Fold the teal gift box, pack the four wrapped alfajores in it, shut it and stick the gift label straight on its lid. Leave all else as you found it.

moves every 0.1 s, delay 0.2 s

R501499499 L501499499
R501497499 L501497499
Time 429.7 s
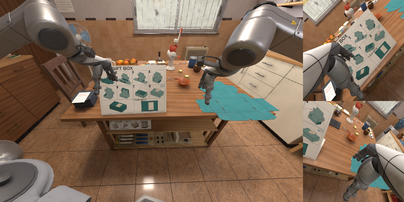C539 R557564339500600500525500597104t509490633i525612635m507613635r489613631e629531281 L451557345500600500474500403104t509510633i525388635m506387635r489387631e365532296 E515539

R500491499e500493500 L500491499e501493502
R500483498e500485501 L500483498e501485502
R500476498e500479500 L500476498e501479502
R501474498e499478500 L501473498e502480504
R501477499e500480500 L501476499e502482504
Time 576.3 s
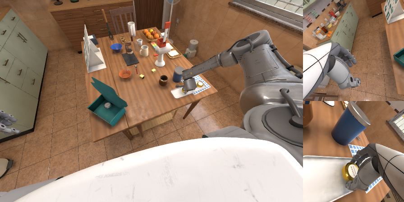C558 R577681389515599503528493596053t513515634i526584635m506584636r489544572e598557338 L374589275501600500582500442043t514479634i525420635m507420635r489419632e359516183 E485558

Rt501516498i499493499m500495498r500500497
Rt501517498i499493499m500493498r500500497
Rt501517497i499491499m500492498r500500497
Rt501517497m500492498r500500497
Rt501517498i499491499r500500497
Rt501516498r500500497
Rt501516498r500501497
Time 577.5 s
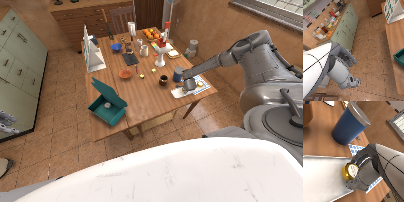C558 R577681389515599503528493596049t513517634i525583635m507582635r489545562e598557338 L374589275501600500582500442043t514479634i525420635m507420635r489419632e359516183 E485558

Rt500516498
R500497498t500516498
R498482495t500517498
R494465491t500517498
R486459486500499500500t500517498
R478463483500497500500t500517497
R466471478500494499500t500517497
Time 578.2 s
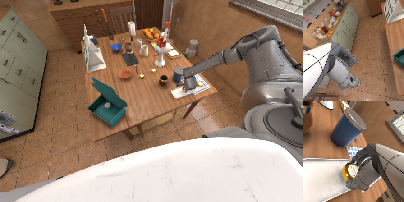C558 R575673387515599503528493596049t513517634i525583635m507582635r489547560e600551337 L374589275501600500582500442043t514479634i525420635m507420635r489419632e359516183 E485558

R455479473499491499500t500517497e485489508
R446483469499489500500t500516498i500491499e478491511
R442485467500488500500t500516498
R441486466500488500500t500516497
R441486466499488500500t500517497
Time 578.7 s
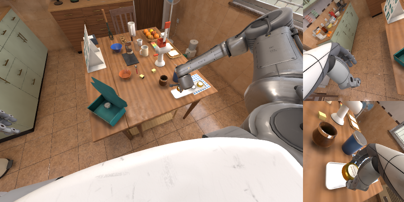C558 R555659374515599505516493598049t513517634i526583635m507582635r489547560e597541339 L374589275501600500582500442043t514479634i525420635m507420635r489419632e359516183 E485558

R442486466499488500500t500517497
R442486467500488500500t500517498
R443486467500488500500t500517498e452502512
R442486467499488500500t500517498
R443487465499488500500t500517497
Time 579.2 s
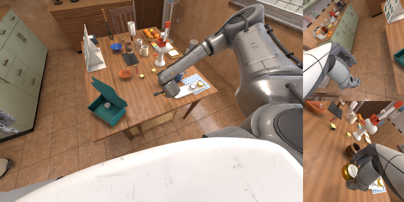C558 R524651357514599509493492599049t513517634i526583636m507582635r489547560e578542346 L374589275501600500582500442043t514479634i525420635m507420635r489419632e359516183 E485558

R445488463500488501500t500517497
R449489461500489501500t500517497
R453491457500489500500t500517497
R456494452500488500500t500517497m500493499
R460496449499488500500t500517497
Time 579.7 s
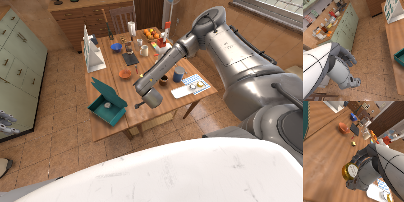C558 R494645338511599511472492596049t513517634i526583636m507582635r489547560e551544349 L374589275501600500582500442043t514479634i525420635m507420635r489419632e359516183 E485558

R462498449499488500500t500516498
R463500452500488501500t500516497
R461502462500488501500t500516497
R458502475500488501500t500516497
R455503492500488500500t500516497
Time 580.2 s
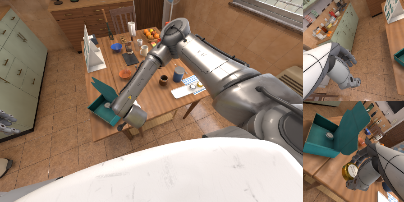C558 R471643312509599513451493587049t513517634i527583636m507582635r489547560e522551344 L374589275501600500582500442043t514479634i525420635m507420635r489419632e359516183 E485558

R453504506500489500500t500516497
R450504518499489501500t500516497
R448505527499489501500t500516498
R446505532500489501500t500516498e493501496
R446504533500488502500t500516498
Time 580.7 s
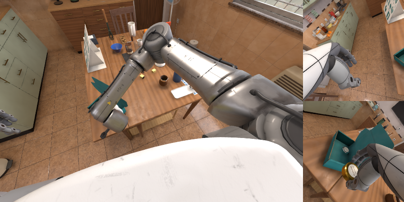C558 R446646309507599515434494575049t513517634i527583636m507582635r489547560e508550337 L375589275501600500582500442043t514479634i525420635m507420635r489419632e359516184 E485558

R447504533500488502500t500517497
R447505533500489502500t501517497
R447505533500489502500t501517497
R451504531500490502500t501516497e485521486
R470501521500493503500t501516497e492520492
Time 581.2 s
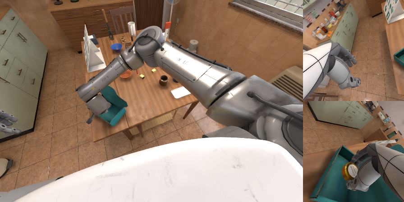C558 R416650325505599515420495560049t513517634i527583636m507582635r489547560e501552333 L375590275501600500582500442043t514479634i525420635m507420635r489419632e359516184 E485558

R491499510t501516497
Rt501516498
Rt501516498
Rt501516498
Rt501517498
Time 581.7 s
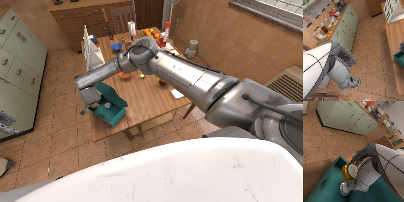C558 R402651334502599515414494551049t513517634i527583636m507582636r489547560e497557329 L375589275501600500582500442043t514479634i525420635m507420635r489419632e360516183 E485558

R502500500t501517498
Rt501516497
Rt501516497i498491498
Rt501516497
Rt501516498
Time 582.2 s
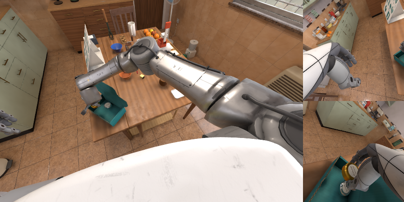C558 R402651334501599515414493551049t513517634i527583636m507582636r489547560e498558329 L375589275501600500582499442043t514479634i525420635m507420635r489419632e360516183 E485558

Rt501517498
R502509499t501517498e502516498
R502528498t501517498e505540494
R502541498t501517497e505556488
R502543499501500500500t501517497e505554484
